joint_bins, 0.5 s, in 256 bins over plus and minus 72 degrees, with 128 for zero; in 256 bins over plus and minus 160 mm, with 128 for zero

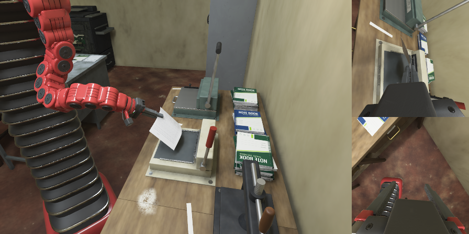R joints 71 34 -33 5 11 -38 -1, 622 -356 1169, 0 0 -100, 0 -100 0, 80. L joints 12 -2 -21 32 -80 -22 112, 419 438 984, 16 81 -56, 42 45 78, 2. Torso joints 829. Camera 1107 73 1495, -70 45 -55, 55 83 -2

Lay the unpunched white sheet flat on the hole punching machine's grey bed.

128 128 128 128 128 128 128 255 170 122 137 133 187 132 86 0 128
